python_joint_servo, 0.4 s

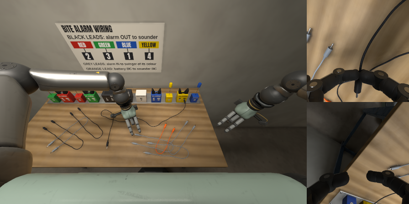R joints 119 85 -125 112 -75 5 -13, 426 -449 127, 9 15 -99, -64 77 6, 25, tips 0 -22 129, 23 102 129, 0 20 131, -23 103 129. L joints 93 36 -108 114 -70 -2 7, 443 130 73, -3 -8 -100, 94 34 -6, 0, tips 0 11 129, 23 -87 140, 0 -5 131, -23 -87 141. Torso joints 792. Base. Head 0 52. Camera 130 -2 662, 62 0 -79, 0 -100 0
right.servo_j([2.069, 1.487, -2.176, 1.948, -1.308, 0.088, -0.233])
right.gripper.move(0.025)
right.move_thumb(0.000, -0.022, 0.129)
right.move_index(0.023, 0.102, 0.129)
right.move_middle(0.000, 0.020, 0.131)
right.move_ring(-0.023, 0.103, 0.129)
left.servo_j([1.616, 0.624, -1.880, 1.997, -1.228, -0.037, 0.128])
left.gripper.move(0.000)
left.move_thumb(0.000, 0.011, 0.129)
left.move_index(0.023, -0.087, 0.140)
left.move_middle(0.000, -0.005, 0.131)
left.move_ring(-0.023, -0.087, 0.141)
torso.move(0.792)
base.move(0.000, 0.000, 0.000)
head.move(-0.002, 0.903)

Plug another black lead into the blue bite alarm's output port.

right.servo_j([2.058, 1.489, -2.163, 1.949, -1.309, 0.088, -0.234])
left.servo_j([1.612, 0.379, -1.868, 1.760, -1.228, 0.008, 0.640])
left.move_thumb(0.000, -0.002, 0.121)
left.move_index(0.023, -0.085, 0.142)
left.move_middle(0.000, 0.014, 0.116)
left.move_ring(-0.023, -0.083, 0.142)
head.move(-0.004, 0.904)
